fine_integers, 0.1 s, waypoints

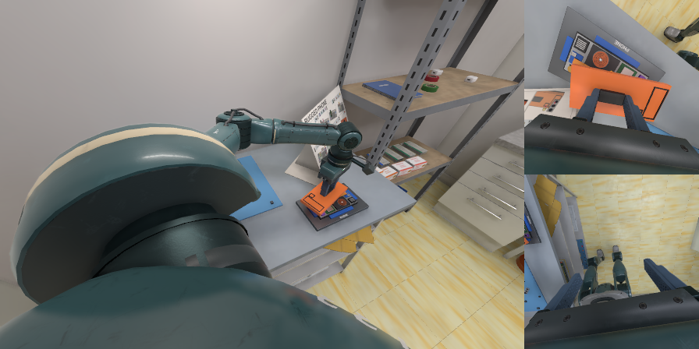R 328 -130 370, 0 0 -100, 0 -100 0, 110. L 500 327 84, 0 0 -100, -98 -18 0, 43. Base. Head 58 43. Camera 73 71 563, 39 62 -68, 85 -53 0
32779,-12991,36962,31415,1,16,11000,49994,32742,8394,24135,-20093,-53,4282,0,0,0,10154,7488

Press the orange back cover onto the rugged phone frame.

32790,-13000,36962,31420,-2,1,11000,52460,30858,7594,21418,-22990,81,3345,-1,14,-3,10091,7473
